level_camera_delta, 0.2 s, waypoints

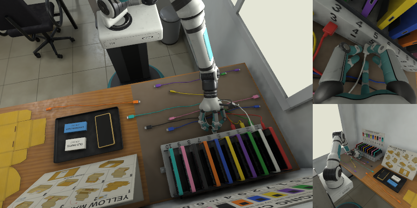R 251 750 193, 11 58 -80, -97 26 5, 36, tips 0 -25 147, 22 -7 146, 17 25 145, -12 20 142, -21 -8 144. Base. Camera 1599, -2 92 39, 100 2 0

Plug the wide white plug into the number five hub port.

R498491507500500500505t500500500i502499501m498496501r488506503l490499502 B500500500
